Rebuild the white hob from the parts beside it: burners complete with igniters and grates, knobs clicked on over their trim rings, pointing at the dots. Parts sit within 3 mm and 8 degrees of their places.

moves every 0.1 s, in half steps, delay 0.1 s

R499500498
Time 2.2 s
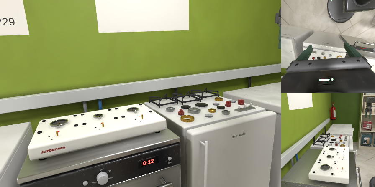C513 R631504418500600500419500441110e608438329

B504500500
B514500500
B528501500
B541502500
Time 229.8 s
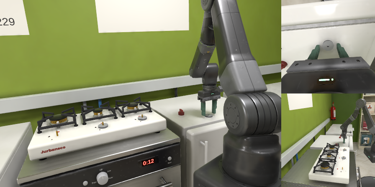C513 R584588482500600500407500464058e570455429

hold
hold
R499498498500500500460
R499498498500500500460
R499498498500500500460
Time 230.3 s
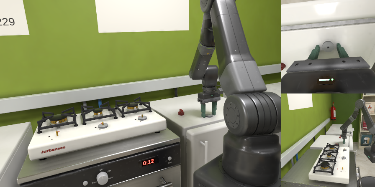C513 R584589482500600500407500464058e570455429

hold
R499498498500500500460
R499498498500500500490
R499500498500500500490
R499500496500500500490
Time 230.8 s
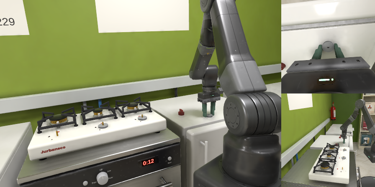C513 R584589482500600500407500464040e570455429

hold
R499498498
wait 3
R489476493
R473452485
R441440472
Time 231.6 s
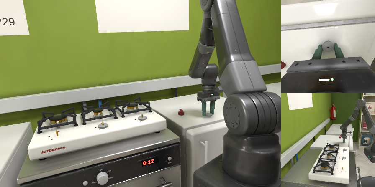C513 R581584481500600500407500464040e569453425

R410442458
R391450449
R384460447
R382466448
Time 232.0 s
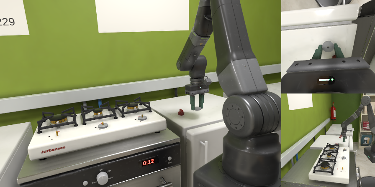C513 R560574472501600500407501464040e561446410

R382470448
R381472446
R379476447
R379478447
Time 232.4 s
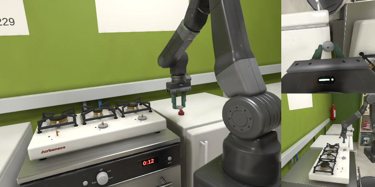C513 R534568461501600500407501464040e555443399

R379480447
R379480447
R377482447
R377484447
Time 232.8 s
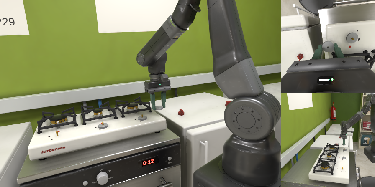C513 R509564450501600500407501464040e548444393

R377486447
R379486447
R379488447
R377488447
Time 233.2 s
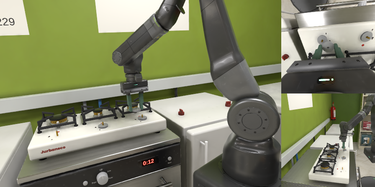C513 R483561439501600500407501464040e538446390

R377490447
R377492447
R377494447
R379496447
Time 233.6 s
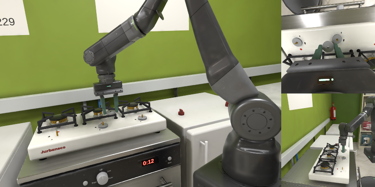C513 R456559428501600500407501464040e524452387

R379498447
R379500447
R382502448
R389506452
